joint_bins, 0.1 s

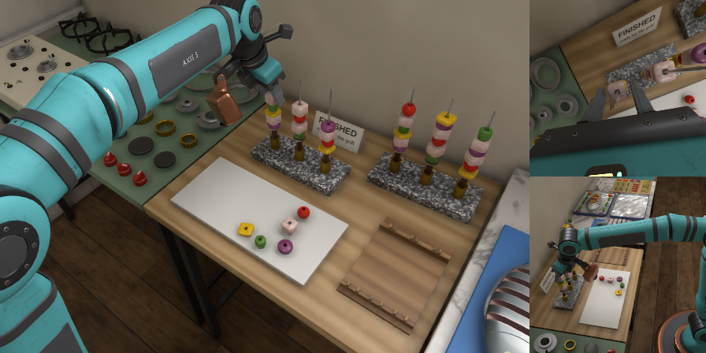R joints -8 3 95 -9 63 -153, 764 61 185, 34 -10 -93, -29 -96 0, 44. Camera 120 -371 737, 55 41 -73, 54 -84 -6

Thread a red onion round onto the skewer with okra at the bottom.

127 126 130 128 128 129 102
